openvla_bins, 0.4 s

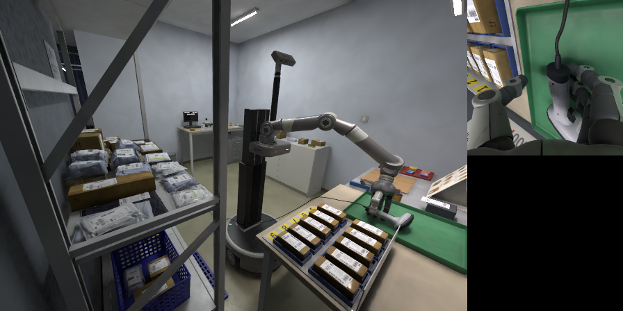R 739 300 890, -39 92 -8, 69 35 63, 69, tips 0 -46 176, 30 47 178, 0 46 178, -30 65 179. Base. Camera 1434, 3 -95 -31

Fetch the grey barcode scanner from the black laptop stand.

127 134 132 162 135 105 115 128 128 128 128 127 128 128 128 128 128 129 127 128 128 128
